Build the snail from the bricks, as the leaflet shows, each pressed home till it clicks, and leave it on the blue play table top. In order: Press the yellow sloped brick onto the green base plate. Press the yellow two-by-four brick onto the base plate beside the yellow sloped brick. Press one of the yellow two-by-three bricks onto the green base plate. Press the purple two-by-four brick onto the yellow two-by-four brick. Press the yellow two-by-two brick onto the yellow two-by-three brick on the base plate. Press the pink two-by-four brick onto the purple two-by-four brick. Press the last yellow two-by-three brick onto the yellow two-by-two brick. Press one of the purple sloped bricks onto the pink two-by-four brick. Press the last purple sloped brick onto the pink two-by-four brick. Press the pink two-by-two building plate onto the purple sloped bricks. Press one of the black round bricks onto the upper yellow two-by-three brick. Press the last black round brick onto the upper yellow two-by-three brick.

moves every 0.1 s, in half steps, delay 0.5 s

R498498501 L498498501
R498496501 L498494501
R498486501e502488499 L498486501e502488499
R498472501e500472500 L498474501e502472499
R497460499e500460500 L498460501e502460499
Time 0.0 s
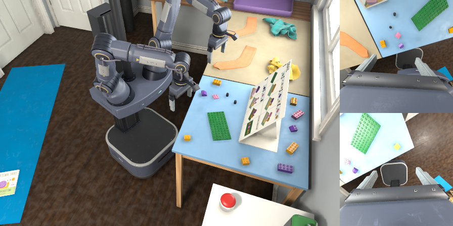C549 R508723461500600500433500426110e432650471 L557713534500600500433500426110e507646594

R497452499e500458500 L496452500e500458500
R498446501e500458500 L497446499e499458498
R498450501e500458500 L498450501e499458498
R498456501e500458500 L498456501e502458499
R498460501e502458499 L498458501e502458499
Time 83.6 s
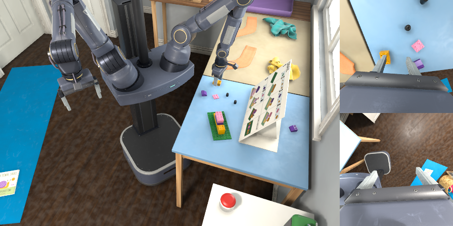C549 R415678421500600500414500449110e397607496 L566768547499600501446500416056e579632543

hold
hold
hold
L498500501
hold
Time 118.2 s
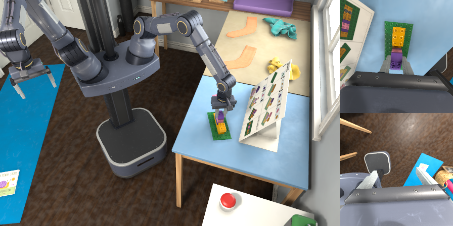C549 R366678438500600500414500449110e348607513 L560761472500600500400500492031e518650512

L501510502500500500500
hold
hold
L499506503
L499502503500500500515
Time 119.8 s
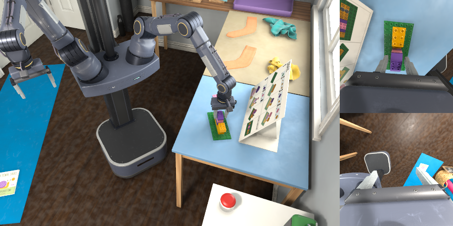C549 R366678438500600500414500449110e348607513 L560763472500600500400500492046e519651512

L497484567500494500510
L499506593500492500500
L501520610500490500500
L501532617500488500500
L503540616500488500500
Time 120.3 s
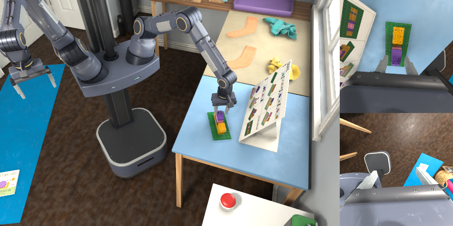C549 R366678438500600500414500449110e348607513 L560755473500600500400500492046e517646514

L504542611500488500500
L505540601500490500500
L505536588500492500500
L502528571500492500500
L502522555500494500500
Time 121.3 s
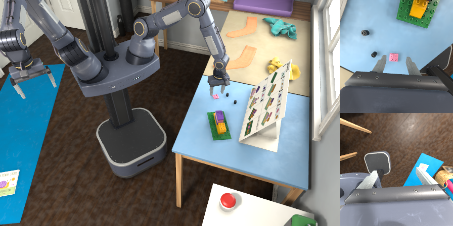C549 R366678438500600500414500449110e348607513 L562769522500600500403500475056e529640536

L499520503
L500538504
L500542504
L501530502
L499520503
L498512501499500498460
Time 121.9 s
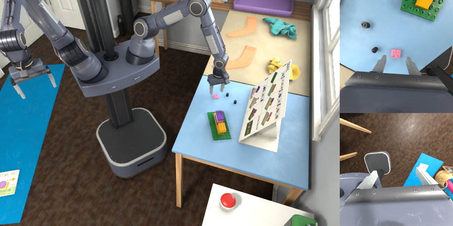C549 R366678438500600500414500449110e348607513 L562770526500600500404500474056e530641538

L500506500499500498460
L500502500500500500460
hold
L498498501500500500460
L498498501500500500469
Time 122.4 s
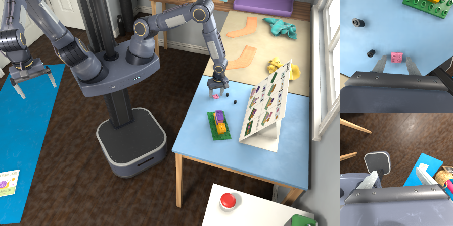C549 R366678438500600500414500449110e348607513 L562779526500600500404500474056e534648537

hold
hold
hold
hold
hold
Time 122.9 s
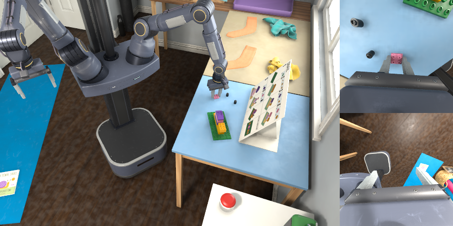C549 R366678438500600500414500449110e348607513 L562780526500600500404500474031e535649537

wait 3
L498488501
L498474501
L498460501
L499452498500502500500
L498448480500504500500e473464490
L497448458500504500500
L497448430500506500500
L495448412500510500500
L494450397500512500500
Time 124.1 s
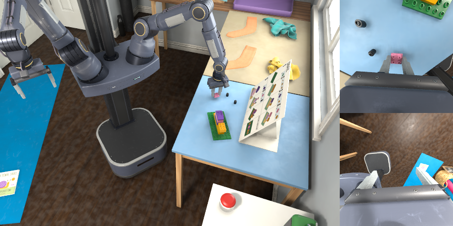C549 R366678438500600500414500449110e348607513 L562775526500600500404500474031e533645538

L493454393500510500500
L495464399500510500500
L495474408498510501500
L496478417498510501500
L497484430499508498500
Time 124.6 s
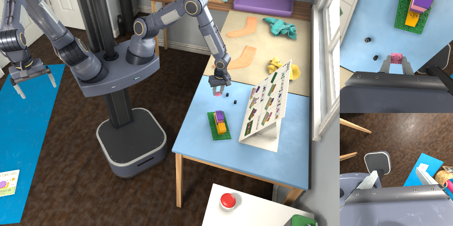C549 R366678438500600500414500449110e348606513 L562762513500600500402500479031e525637532

L496488442499506498500
L496494456500504500500
L497502474
L499506487
L500510496
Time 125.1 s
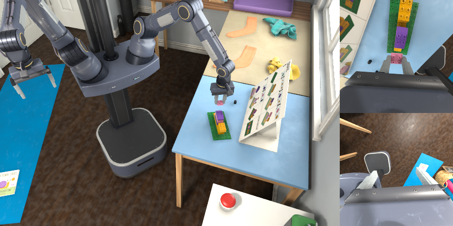C549 R366678438500600500414500449110e348606513 L560753487499600500401499488031e519638522

L501510502
L499508503
L499506503
hold
L501502502
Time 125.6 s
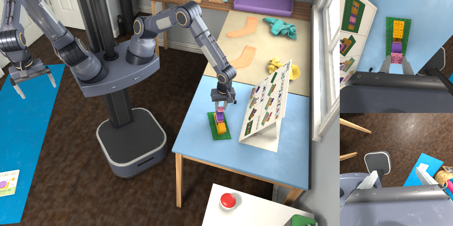C549 R366678438500600500414500449110e348606513 L560752476500600500400500492031e517642517

hold
L498500501
hold
hold
hold
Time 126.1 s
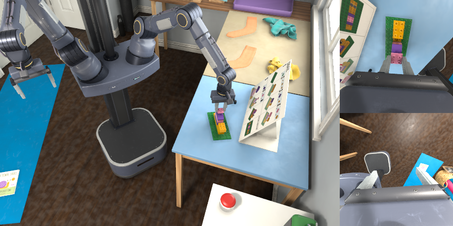C549 R366678438500600500414500449110e348606513 L560755476500600500400500492031e518643516

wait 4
L499504503500502500500
L501510502
L500512500
L500510500
L498508501
L499506503
L499506503
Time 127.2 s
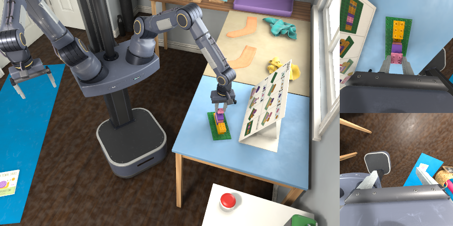C549 R366678438500600500414500449110e348606513 L560755476500600500400500492031e518644516

L498508501
L498512501
L498514501
L498514501
hold
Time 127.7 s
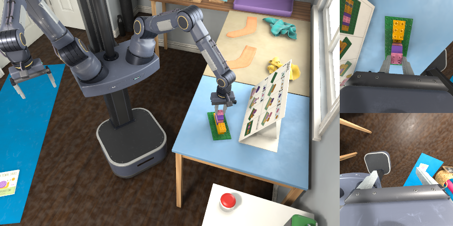C549 R366678438500600500414500449110e348606513 L560758476500600500400500492031e519646515

hold
L499506503
L499502503500500500515
hold
hold
hold
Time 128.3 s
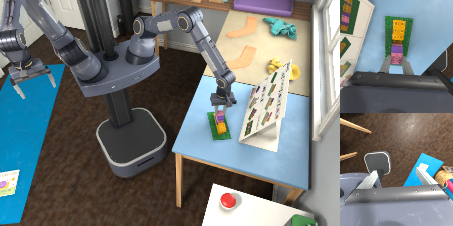C549 R366678438500600500414500449110e348606513 L560759476500600500400500492031e519647515

hold
hold
L498494501
L498486501
L499476503
L499462503
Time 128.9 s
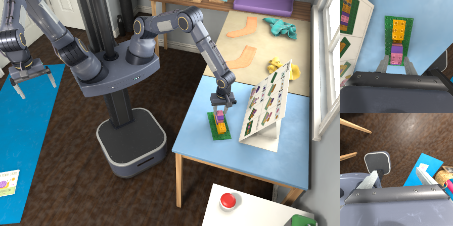C549 R366678438500600500414500449110e348606513 L560760476500600500400500493046e519647515

L501454506500498500500
L511470531500488500500
L523494563500474500494e506484522
L533516592500462500500e516492528
L537530603500458500500e526500533
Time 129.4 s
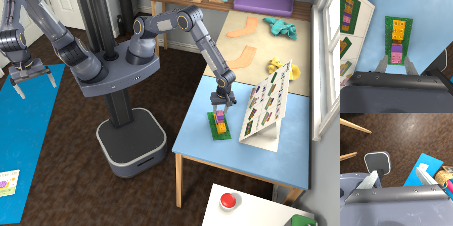C549 R366678438500600500414500449110e348606513 L560757476500600500400500492046e518645516

L539542611500454500500e536512535
L540546613500452500500e539518535
L537546608500456500500e539522535
L536540597500460500500e536524535
L530536587500464500500e531524530
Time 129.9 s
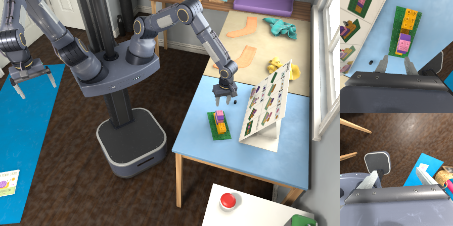C549 R366678438500600500414500449110e348606513 L564753487500600500403500476044e519639521

L525530571499470498500e527522526
L517522553500478500500e520518518
L513516539500484500500
L507506519
hold
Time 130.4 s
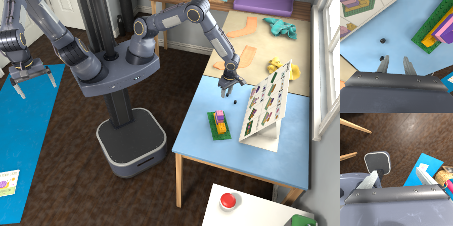C549 R366678438500600500414500449110e348606513 L574764515500600500420500439040e529644531

L499498503
hold
hold
hold
L500512500
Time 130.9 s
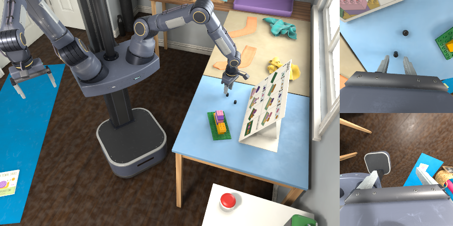C549 R366678438500600500414500449110e348606513 L579770528500600500433500426040e534648536

L500526500
L501532502
L500528500
L498520501
L498512501500500500460
L498504501
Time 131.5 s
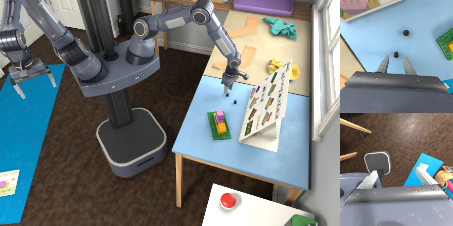C549 R366678438500600500414500449110e348606513 L579772528500600500433500426040e534649536

L498502501
hold
hold
hold
hold
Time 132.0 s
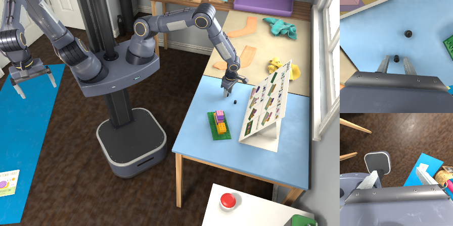C549 R366678438500600500414500449110e348606513 L580778528500600500433500426040e536654535

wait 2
L500488500
L500474500
L498458501
L496450498500498500500
L492446474500492500500
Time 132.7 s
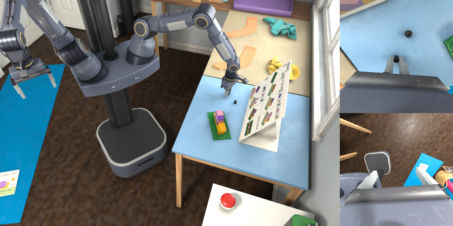C549 R366678438500600500414500449110e348606513 L580778528500600500433500426014e536655535

L486444448500482500500
L478444418500474500500
L474446399500468500500
L472450387500464500500
L468454380500462500500
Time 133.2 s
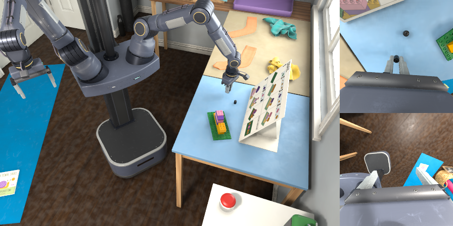C549 R366678438500600500414500449110e348606513 L579770527500600500434500425014e534649536

L465460377500462500500
L465468377500460500500
L466482381498460501500
L466496393498464501500
L466506402500466500500e463544445
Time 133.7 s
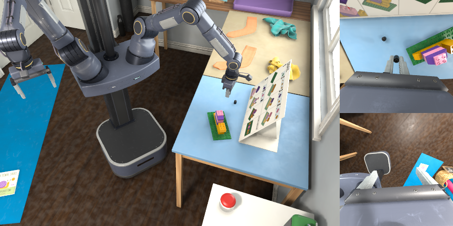C549 R366678438500600500414500449110e348606513 L573756502500600500457500410014e523642523

L469512414499470498500
L475516436499476498500
L482518457498482501500
L488518472498488501500
L494516485
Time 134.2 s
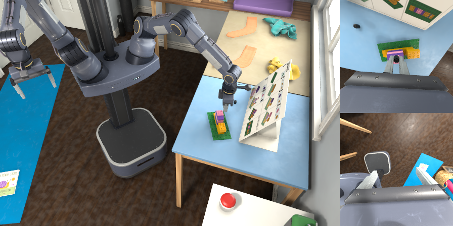C549 R366678438500600500414500449110e348606513 L564751472500600500490500401014e511646508

L497512495
L498510501
L499508503
L501506502
L501504502
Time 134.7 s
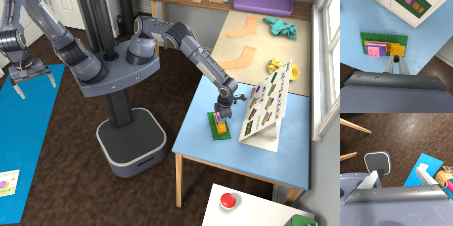C549 R366678438500600500414500449110e348606513 L559755458500600500508500400014e506656499

hold
hold
hold
hold
hold
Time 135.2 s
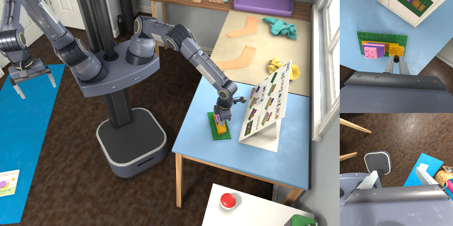C549 R366678438500600500414500449110e348606513 L559758457500600500507500400014e506658498

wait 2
L500504504
L502510503
L502514503500498500500
L499512503
L498508501
L498506501
L499506503
L499506503
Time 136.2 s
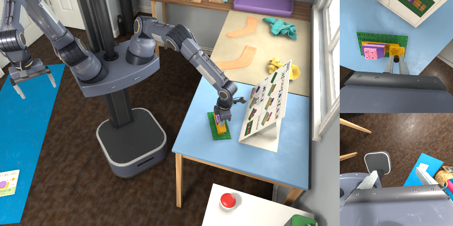C549 R366678438500600500414500449110e348606513 L559759457500600500507500400014e506659498

L499508503
L499512503
hold
hold
L499504503
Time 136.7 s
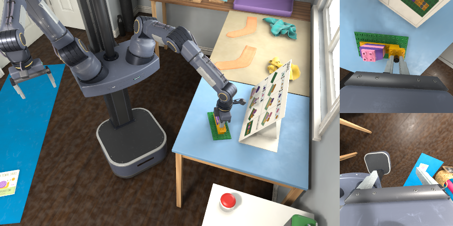C549 R366678438500600500414500449110e348606513 L559762457500600500508500400014e507660498

L499502503500500500516
hold
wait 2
L501498502
hold
hold
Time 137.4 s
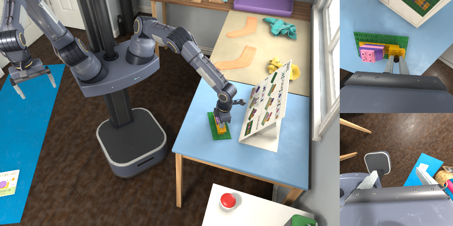C549 R366678438500600500414500449110e348606513 L559762457500600500508500400014e507661498

L499486503
L498474501
L498460501
L501456506
L516458528
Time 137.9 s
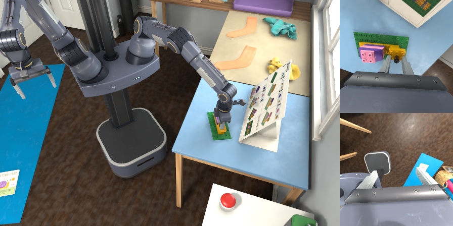C549 R366678438500600500414500449110e348606513 L559763458500600500508500400030e507661498

L528472553500502500510
L542488577
L550504591500502500500
L553520599e540496533
L553532603e542506533
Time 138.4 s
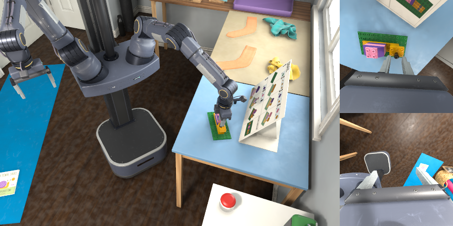C549 R366678438500600500414500449110e348606513 L559756458500600500508500400030e506656499

L552540602
L551540600500502500500
L544538592
L540538585
L534532570
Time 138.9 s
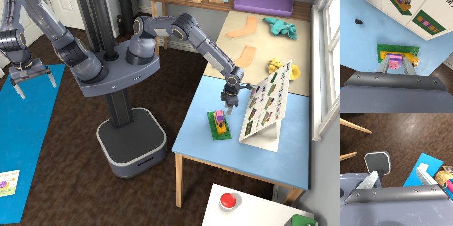C549 R366678438500600500414500449110e348606513 L571754477500600500507500400041e513650507

L530528559
L521520544
L514514531
L507506519
hold
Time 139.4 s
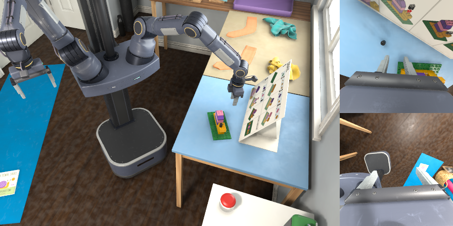C549 R366678438500600500414500449110e348607513 L583765502500600500506500400040e526655517

hold
hold
hold
hold
hold
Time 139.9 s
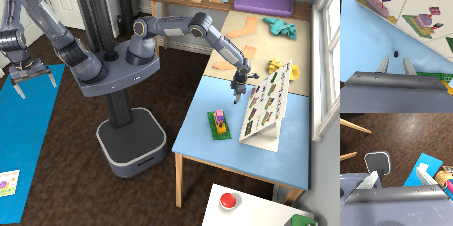C549 R366678438500600500414500449110e348607513 L589770513500600500506500400040e531659523

hold
L499514498
L501528497
L500532500
L498526501
L498520501
L500512500500500500460
hold
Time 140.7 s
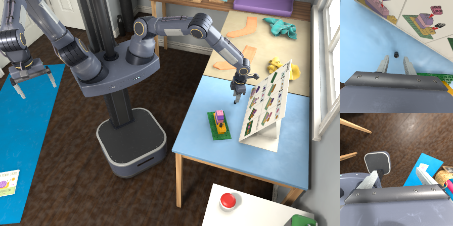C549 R366678438500600500414500449110e348607513 L589772512500600500506500400040e532659522

L498502501
hold
hold
hold
hold
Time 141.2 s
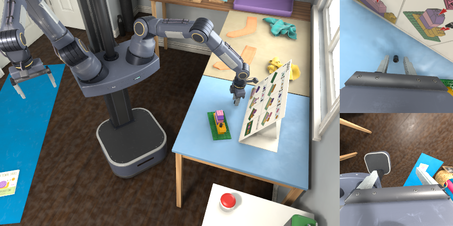C549 R366678438500600500414500449110e348607513 L589778512500600500506500400040e533665522

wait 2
L499486503
L499474503
L498460501
L496452498
L489446477
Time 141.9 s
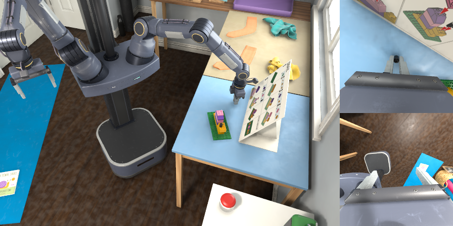C549 R366678438500600500414500449110e348607513 L589778512500600500506500400014e533665522

L478448450
L466450421e457474458
L458452400e449482448
L453458391500498500500
L453462391
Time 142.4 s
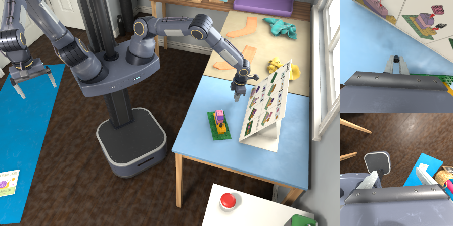C549 R366678438500600500414500449110e348607513 L589771512500600500506500400014e532660522

L450468395
L452476401
L456482412500498500500
L460486424
L468490440
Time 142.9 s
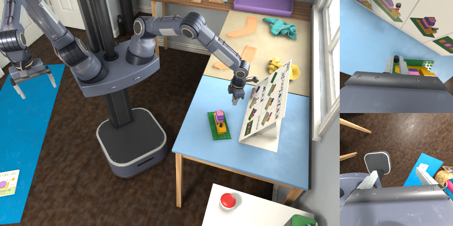C549 R366678438500600500414500449110e348607513 L580758490500600500506500400014e521653512

L477496456
L484504472
L492508486
L495510496
L498510501
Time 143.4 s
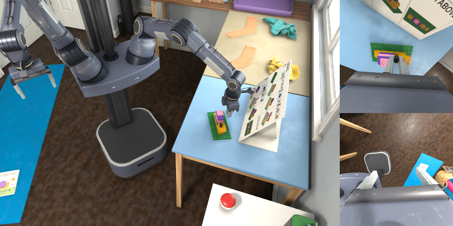C549 R366678438500600500414500449110e348607513 L568752465500600501508501400014e511655503

L499508503
L501504502
L501502502
L499502503
hold
